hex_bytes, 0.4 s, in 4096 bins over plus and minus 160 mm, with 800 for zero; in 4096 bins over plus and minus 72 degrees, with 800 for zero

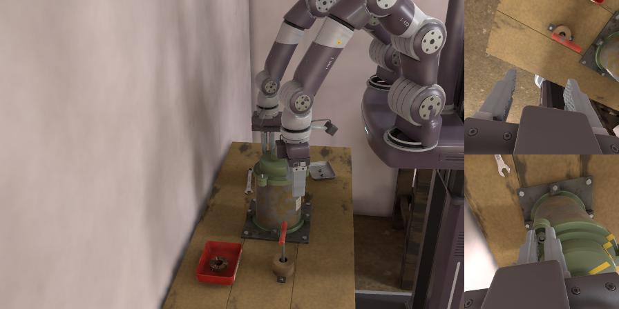R 80 758 1396, 0 100 1, 98 0 -18, 12. L 124 652 1025, 1 100 0, -9 0 100, 66. Base. Camera 1728, -2 48 87, 100 5 0

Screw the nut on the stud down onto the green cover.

8018058037F9800CD5FF28008008008008008004C8800800800
